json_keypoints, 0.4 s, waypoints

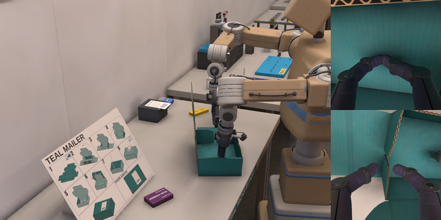R 376 -120 902, -2 15 -99, -19 97 15, 21, tips 0 -19 146, 0 18 147. L 352 38 816, 11 -18 -98, -8 98 -19, 0, tips 0 0 143, 0 -10 145. Base. Camera 353 1469 1662, 14 -91 -40, -99 -14 -3
{"right": {"points": [377.6, -138.0, 1020.1, 379.6, -139.5, 898.4, 371.7, -100.1, 904.6], "thumb": [0.0, -18.9, 146.0], "index": [0.0, 18.4, 146.8]}, "left": {"points": [338.6, 59.3, 933.0, 351.3, 47.9, 813.8, 352.9, 28.3, 817.5], "thumb": [0.0, -0.1, 142.6], "index": [0.0, -9.5, 145.1]}, "base": [0.0, 0.0, 0.000]}

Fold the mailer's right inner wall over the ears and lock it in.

{"right": {"points": [380.0, -169.2, 1012.8, 386.6, -177.2, 891.5, 367.4, -141.5, 894.9], "thumb": [0.0, -19.3, 146.7], "index": [0.0, 18.3, 146.9]}, "left": {"points": [339.0, 60.1, 923.9, 351.8, 50.3, 804.6, 353.4, 30.7, 808.0], "thumb": [0.0, -17.2, 132.0], "index": [0.0, 25.2, 123.6]}, "base": [0.0, 0.1, 0.000]}
